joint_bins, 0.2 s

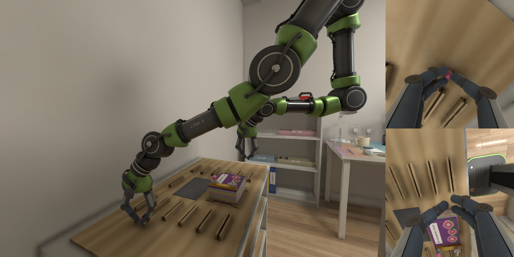R joints -28 -14 107 -23 -60 -143, 410 -86 132, 0 0 -100, -100 5 0, 4, tips 0 -11 145, 12 10 147, -12 10 146. L joints 14 27 38 -16 -27 -157, 632 370 31, -1 0 -100, 91 42 -1, 5, tips 0 12 144, 12 -12 146, -12 -10 145. Torso joints 806. Base. Camera 241 731 357, 48 -87 -11, -88 -48 -3

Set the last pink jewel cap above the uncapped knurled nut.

128 128 128 128 128 128 8 128 128 128 128 128 128 128 128 128 121 103 179 130 101 128 0 128 128 128 128 128 128 128 128 128 128 128 128 128
